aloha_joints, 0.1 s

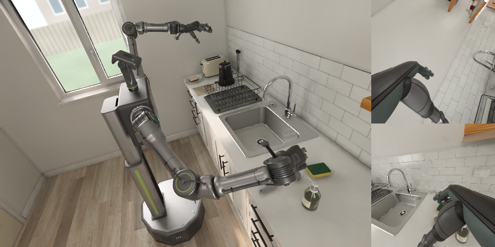R joints 27 75 65 116 -76 -7, 626 -623 1201, 4 67 -74, 99 7 11, 114, tips 18 -13 147, 25 124 148, 5 125 149, -15 125 145, -33 123 122. L joints 0 143 105 44 9 72, 644 420 1517, 69 3 -73, -62 55 -57, 114, tips 18 13 147, 28 -124 148, 8 -124 149, -12 -48 79, -25 -46 71. Torso joints 807. Camera 215 -1166 1880, 7 82 -57, 96 -21 -19
[-0.008, 2.491, 1.838, 0.763, 0.158, 1.256, 1.00, 0.018, 0.013, 0.147, 0.028, -0.124, 0.148, 0.008, -0.124, 0.149, -0.012, -0.048, 0.079, -0.025, -0.046, 0.071, 0.469, 1.307, 1.134, 2.030, -1.318, -0.126, 1.00, 0.018, -0.013, 0.147, 0.025, 0.124, 0.148, 0.005, 0.125, 0.149, -0.015, 0.125, 0.145, -0.033, 0.123, 0.122, 0.807]

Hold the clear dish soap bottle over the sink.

[-0.065, 2.502, 1.791, 0.593, 0.322, 1.325, 1.00, 0.018, 0.013, 0.147, 0.028, -0.124, 0.148, 0.008, -0.124, 0.149, -0.012, -0.047, 0.079, -0.025, -0.046, 0.071, 0.469, 1.307, 1.133, 2.031, -1.318, -0.126, 1.00, 0.018, -0.013, 0.147, 0.025, 0.124, 0.148, 0.005, 0.125, 0.149, -0.015, 0.125, 0.145, -0.033, 0.123, 0.122, 0.807]
